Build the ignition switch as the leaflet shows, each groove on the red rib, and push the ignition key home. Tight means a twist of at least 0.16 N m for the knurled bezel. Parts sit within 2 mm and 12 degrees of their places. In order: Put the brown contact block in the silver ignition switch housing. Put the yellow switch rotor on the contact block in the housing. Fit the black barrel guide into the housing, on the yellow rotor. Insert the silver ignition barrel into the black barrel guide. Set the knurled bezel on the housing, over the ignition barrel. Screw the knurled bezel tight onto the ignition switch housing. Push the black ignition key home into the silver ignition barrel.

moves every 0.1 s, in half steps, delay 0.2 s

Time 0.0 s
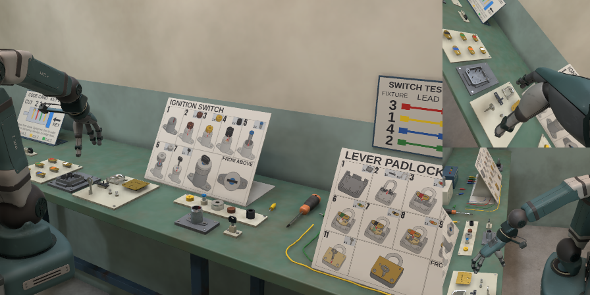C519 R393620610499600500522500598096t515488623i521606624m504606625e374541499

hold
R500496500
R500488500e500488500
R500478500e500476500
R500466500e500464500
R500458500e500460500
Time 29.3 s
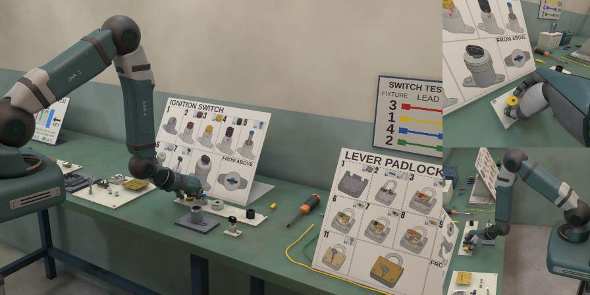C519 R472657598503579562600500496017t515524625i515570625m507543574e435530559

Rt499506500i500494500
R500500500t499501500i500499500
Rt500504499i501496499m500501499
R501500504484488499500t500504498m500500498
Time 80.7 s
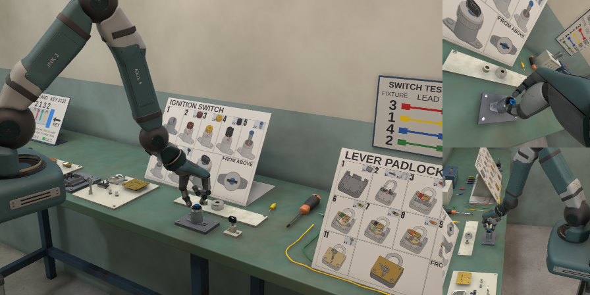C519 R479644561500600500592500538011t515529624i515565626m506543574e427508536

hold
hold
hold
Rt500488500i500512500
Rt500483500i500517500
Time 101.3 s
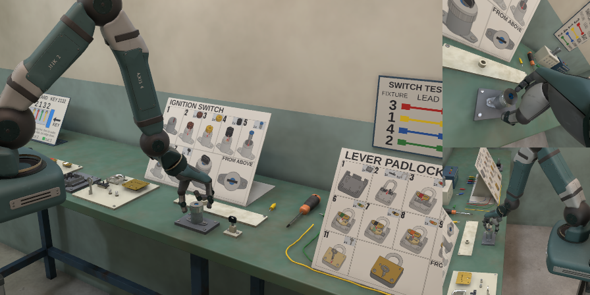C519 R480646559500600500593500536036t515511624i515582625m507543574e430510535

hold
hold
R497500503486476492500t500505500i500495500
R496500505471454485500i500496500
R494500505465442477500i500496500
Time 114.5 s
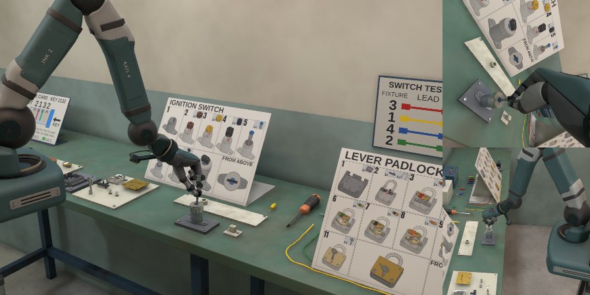C519 R480636560534592479563495577000t515541624i516557624m506545563e422504536

R500502500
hold
hold
hold
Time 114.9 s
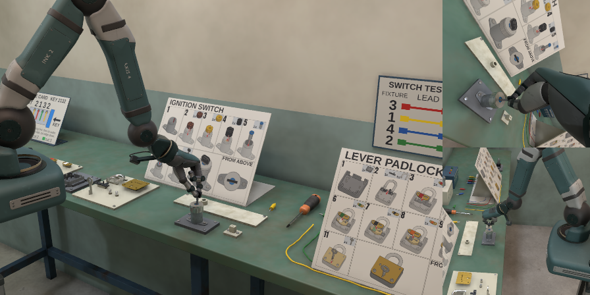C519 R480637560534592479563495577000t515541624i516557624m506545563e422504536

R498504501
R498508501500498500500
R495512503
R495516503500498500500
R495518503500498500500
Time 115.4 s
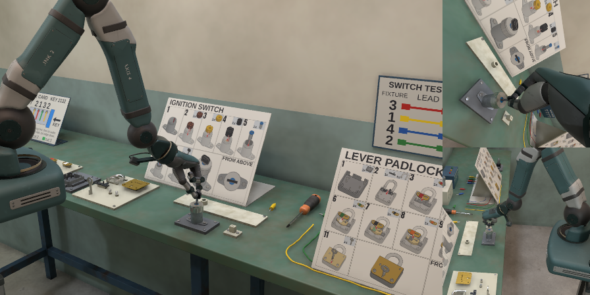C519 R479638561534592479563495578000t515541624i516557624m506545563e423505536

R498518501
R498516501498498499500
R500512500
hold
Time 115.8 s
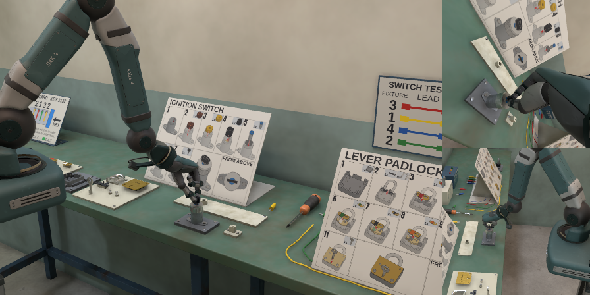C519 R479641561534592479562495578000t515541624i516557624m506545563e425507538

R500502500
hold
hold
Rt501504499i501496499
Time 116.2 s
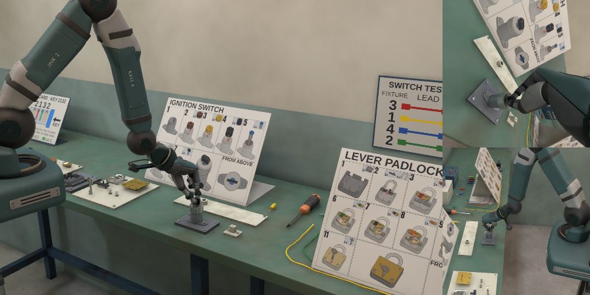C519 R479642561535591478561495579000t515541624i516557624m506545563e426508538

Rt500501500i500499500
Rt500498500i500502500
Rt500496500i499504500
Rt500488500i499510500m500500502
Rt500483500i499513500m500498504
Rt501482500i500507500m500497506
Rt501489500m500499507
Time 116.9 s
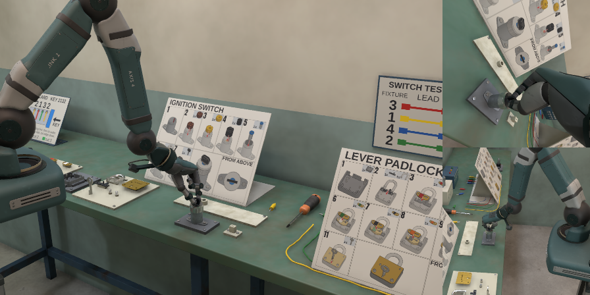C519 R479642561534591478561495579005t515534624i515564625m506545564e426508538

Rt500499501i500500501m500500506
Rm500501504
R500494500
R498482499502502501500t500502500m500501502
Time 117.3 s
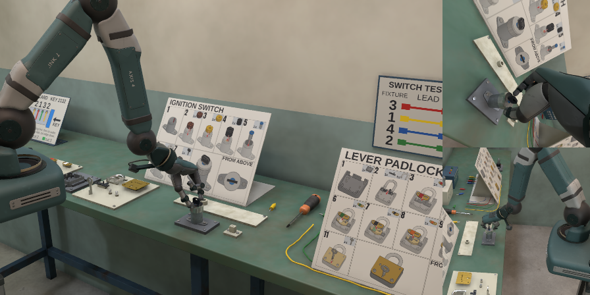C519 R479642561534591478562495579020t515521624i515569625m506543571e427509538

R495466496503506505500
R490450493507512511500
R484440491510518516500m500500501
R479436487515526521500
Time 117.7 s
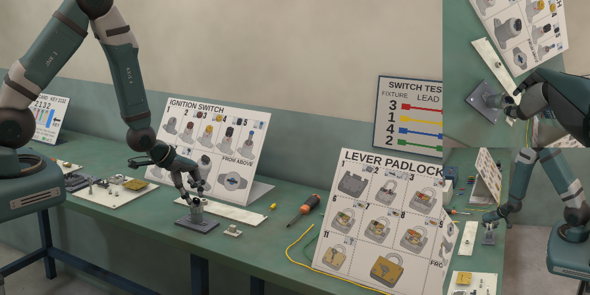C519 R478638561532592479564496577018t515524625i515570626m506544574e421503535

R475444484515528521500
R477456485513526519500
R484472489509520513500
R492488493504510507500
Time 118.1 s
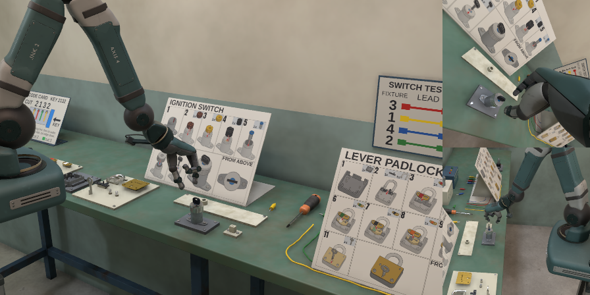C519 R473626558516597484577498564017t515524625i515570626m506543574e407495529

hold
R500500500
hold
hold
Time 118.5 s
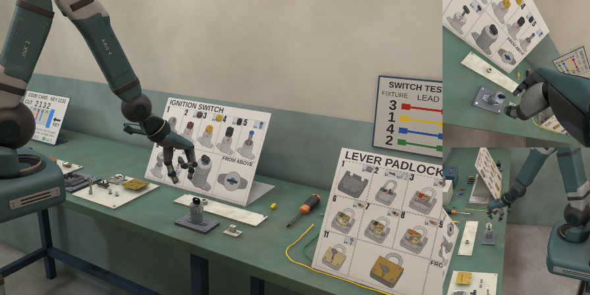C519 R471624557510598486581500559017t515524625i515570626m506543574e405494527

hold
hold
hold
hold
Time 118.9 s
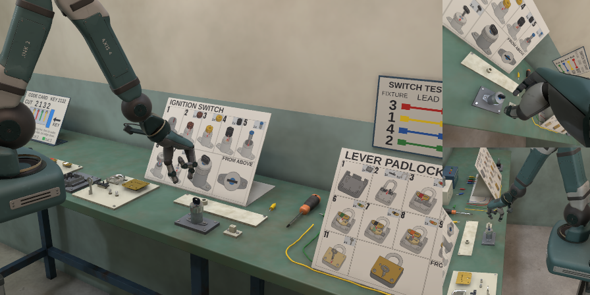C519 R471624557510598486581500559017t515524625i515570626m506543574e405494527

hold
hold
hold
hold
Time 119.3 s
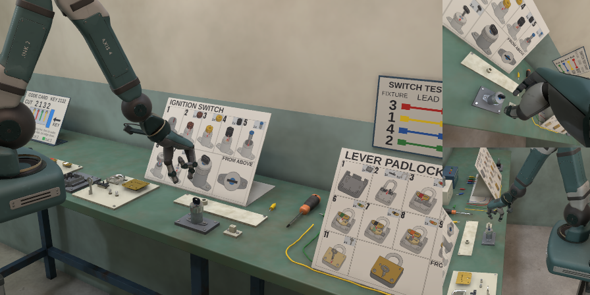C519 R471624557510598486581500559017t515524625i515570626m506543574e405494527

done
